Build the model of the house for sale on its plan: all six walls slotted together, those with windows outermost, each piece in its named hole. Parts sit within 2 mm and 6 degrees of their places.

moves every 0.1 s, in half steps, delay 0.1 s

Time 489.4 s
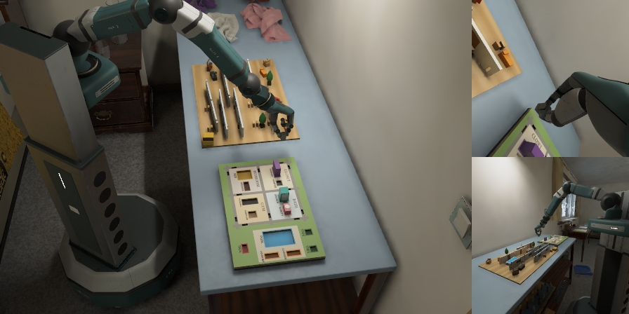C546 R545777536510594467596499528004t515533624i516559626m507545563e451664551

R489510381500518500500
R487524385500518498500
R488540395500516498500
R492564426498510500500
R496576462
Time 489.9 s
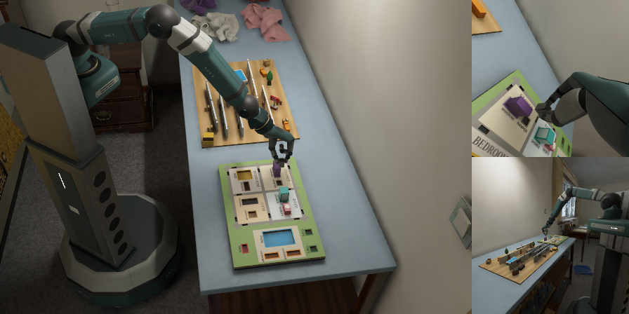C546 R542782508505594466599499512004t515533624i516559626m507545563e451670538

R499556488500502500500
hold
R500500500500500498500
hold
R500500500
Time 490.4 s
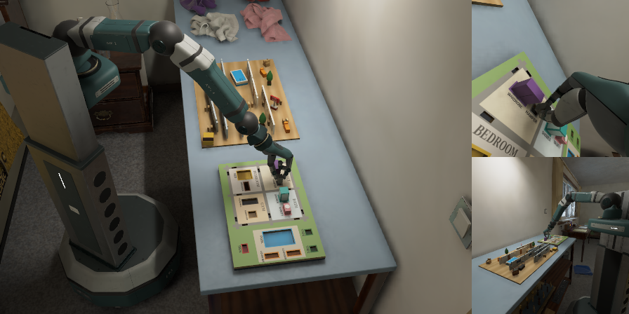C546 R541793503504594465600499510004t515533624i516559626m507545563e452680535

hold
R498506500498500498500
R496510500497500494500
R496512502
R498512500
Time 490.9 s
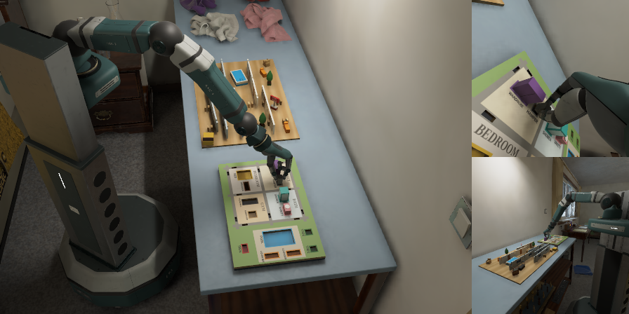C546 R541794503506593464599497510004t515533624i516559626m507545563e452680535

R500510500
R500512500
R500510500502502500500
R500510498504506498500
R500506498504506498500
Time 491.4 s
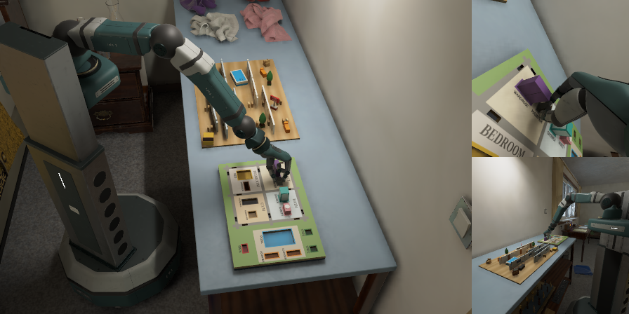C546 R541797503507593464599497510004t515533624i516559626m507545563e453682535

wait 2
Rt500505498i501494498
Rt500502500i500498500
Rt500499500i500501500
Rt500497500i499503500
Rt501497500i500503500
hold
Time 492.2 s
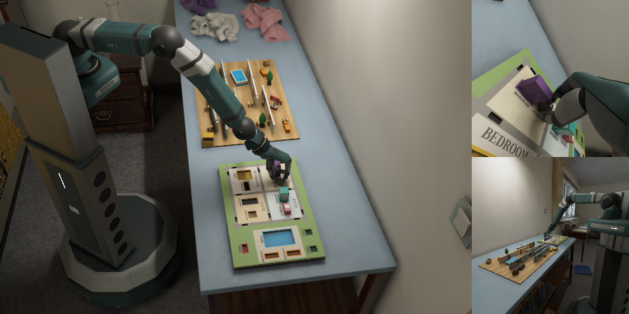C546 R541797503507594466600495507007t515531624i515562626m507545563e453683535

Rt500499500i500503500m500500502
Rm500499505
Rm500499504
R500498500m500498505
R500494500m500498504
R500476500i500499499m500498504
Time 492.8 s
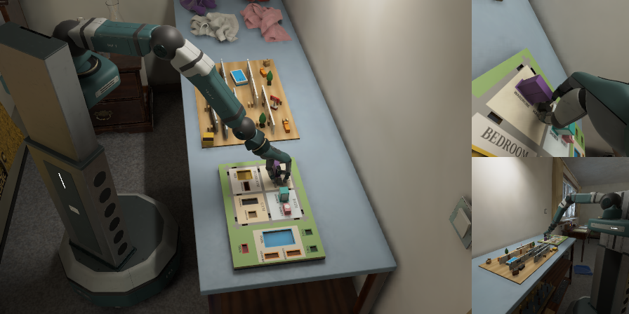C546 R541797503507594466600495507010t515530624i515565626m507543568e453683534

R500460500m500500502
R500466500i500499500m500500502
Rm500501502
hold
R500500500
